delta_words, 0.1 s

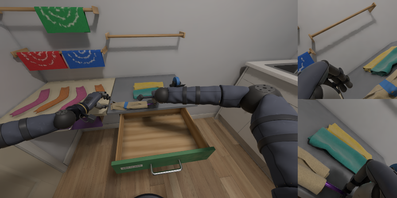R 38 434 493, 1 98 21, -10 -20 97, 0, tips 15 38 125, 17 49 125, 6 45 63, -10 43 56, -22 42 51. L -240 377 436, 26 76 60, -16 65 -74, 25, tips 15 -26 124, 21 -67 126, 4 -67 125, -13 -67 121, -28 -70 109. Base. Head 0 39. Camera 1258, 0 63 78, 100 0 0

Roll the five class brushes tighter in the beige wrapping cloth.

Rt502516494i501492497m500500500r500500500l501500500 L up 2 tipaway 0 close 1i500500500m500500500l500500500 B500500500
